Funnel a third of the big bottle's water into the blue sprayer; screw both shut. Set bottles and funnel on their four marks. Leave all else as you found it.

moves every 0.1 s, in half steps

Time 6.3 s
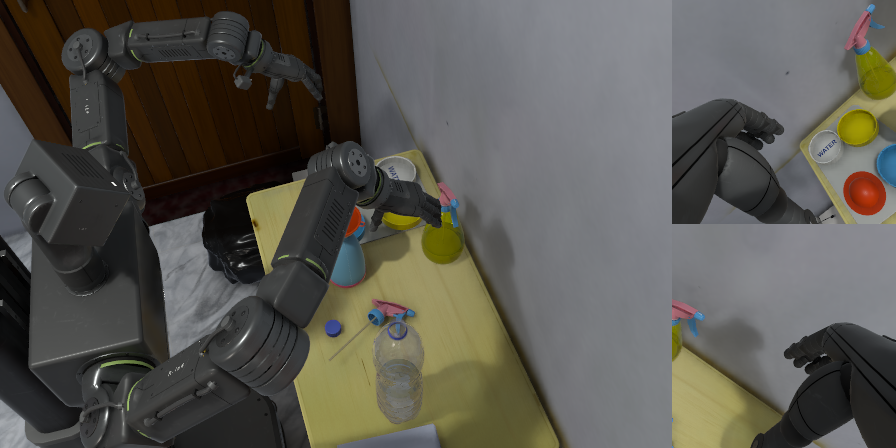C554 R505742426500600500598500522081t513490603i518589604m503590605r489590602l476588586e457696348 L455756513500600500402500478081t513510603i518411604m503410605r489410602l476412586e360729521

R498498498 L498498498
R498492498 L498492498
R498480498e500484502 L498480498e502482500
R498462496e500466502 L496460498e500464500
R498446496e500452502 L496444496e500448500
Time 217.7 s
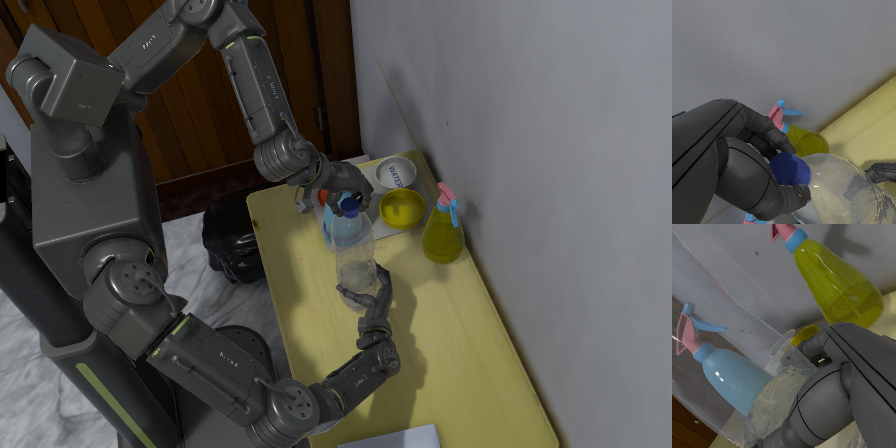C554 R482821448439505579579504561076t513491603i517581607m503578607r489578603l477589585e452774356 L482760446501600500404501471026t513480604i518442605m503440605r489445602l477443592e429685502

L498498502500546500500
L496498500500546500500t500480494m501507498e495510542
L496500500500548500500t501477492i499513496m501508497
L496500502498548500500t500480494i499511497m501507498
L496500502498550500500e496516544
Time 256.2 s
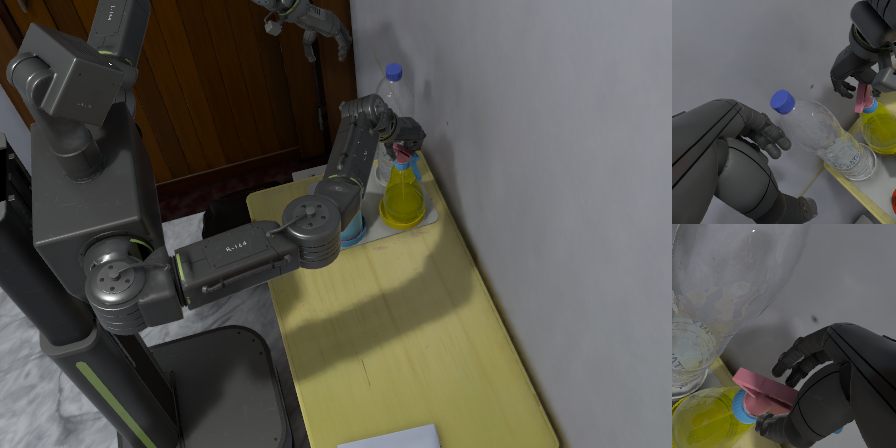C554 R509789505500600499583501556037t512514604i520564605m504564605r492534551l482534545e467739419 L472748534499600500400499497047t513490605i517431606m504431606r489431602l476429592e380709563

Rt500495500r500500502
Rm501502500r500500502l501499503
Rl501499502
Rl500500501
Rr500500502l500500501
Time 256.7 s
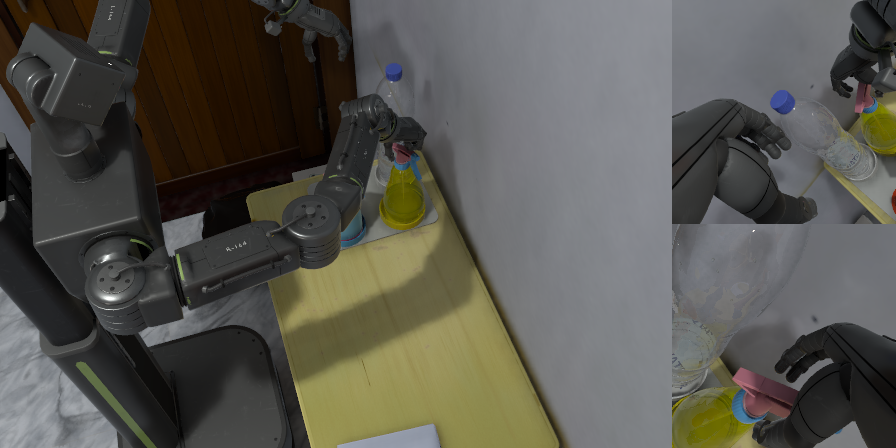C554 R509789505500600499583501556044t512511604i520567605m505568605r492534553l482533549e467739419 L472748534499600500400499497047t513490605i517431606m504431606r489431602l476429592e380709563

hold
hold
R498492498r500499501
R498484498
R496468496
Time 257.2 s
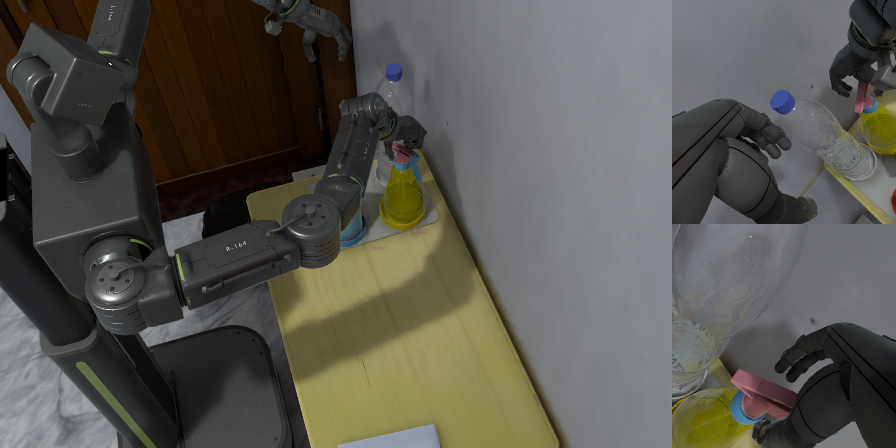C554 R509788505500600499583501556044t512511604i520567605m505568605r492534555l482533550e467738419 L472748534499600500400499497047t513490605i517431606m504431606r489431602l476429592e380709563

R494454492
R487446478
R477444459
R464450431
R451458408e527474403
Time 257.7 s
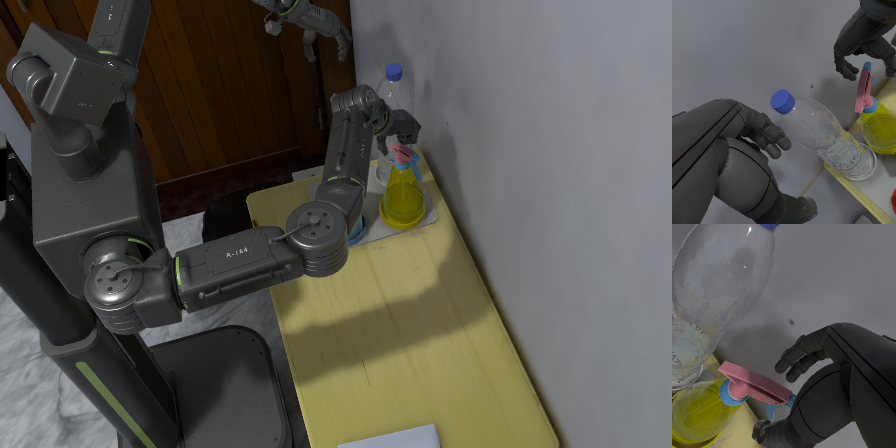C554 R504777497500600499583500556044t512511604i520567605m505568605r492533555l482533550e470733411 L472748534499600500400499497047t513490605i517431606m504431606r489431602l476429592e380709563

R440464392e522456387
R436470386e514446386 Le502500500
R438476390e504438394
R445478402e497446410
R459486427e494460434
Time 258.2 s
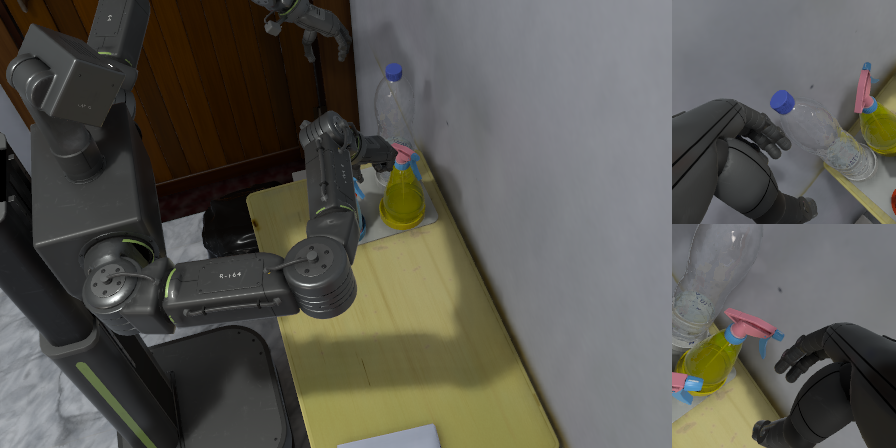C554 R492771475501600500583499556044t512511604i520567605m505568605r492533555l482533550e472722387 L472748534499600500400499497047t513490605i517431606m504431606r489431602l476429592e380709563

R474490451e495476458
R485496473e497484480
hold
hold
hold
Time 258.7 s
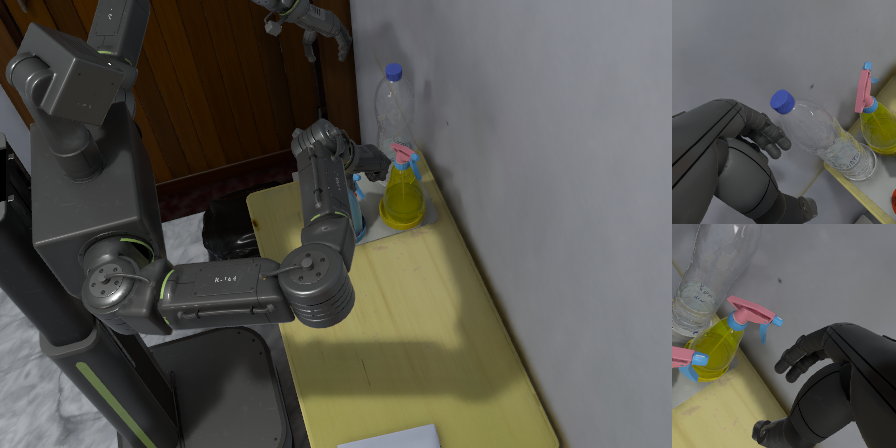C554 R489771471500600499583501556044t512511604i520567605m505568605r492533555l482533550e472719382 L472748534499600500400499497047t513490605i517431606m504431606r489431602l476429592e380709563

hold
hold
hold
hold
hold
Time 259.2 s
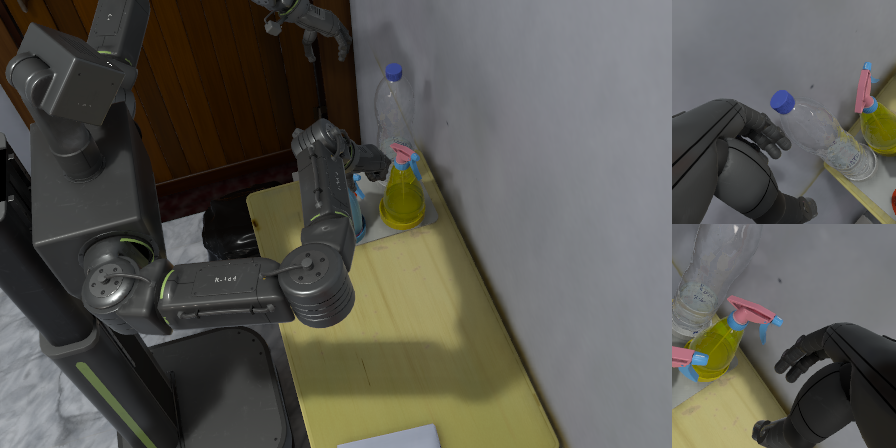C554 R489770471500600499583501556044t512511604i520567605m505568605r492533555l482533550e472719382 L472748534499600500400499497047t513490605i517431606m504431606r489431602l476429592e380709563

hold
hold
hold
hold
hold
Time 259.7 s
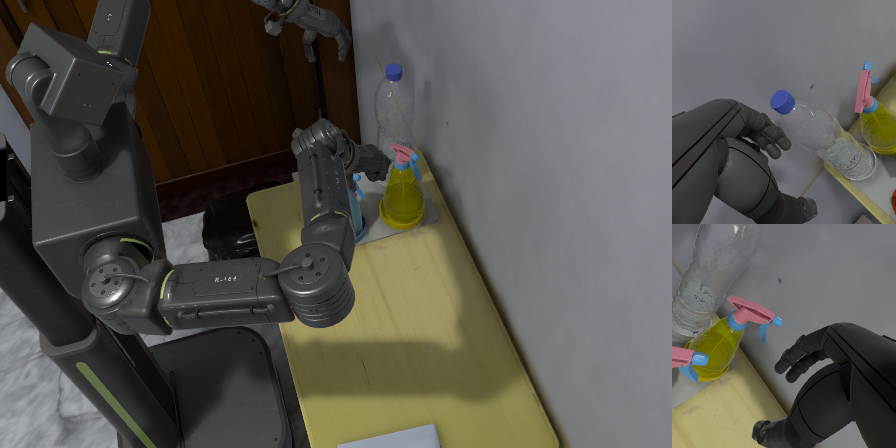C554 R489770471500600499583501556044t512511604i520567605m505568605r492533555l482533550e472719382 L472748534499600500400499497047t513490605i517431606m504431606r489431602l476429592e380709563

hold
hold
hold
hold
hold
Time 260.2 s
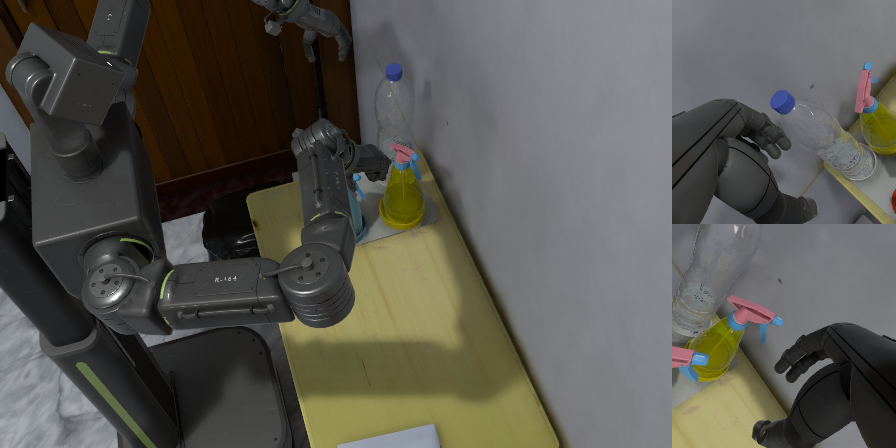C554 R489770471500600499583501556044t512511604i520567605m505568605r492533555l482533550e472719382 L472748534499600500400499497047t513490605i517431606m504431606r489431602l476429592e380709563

done
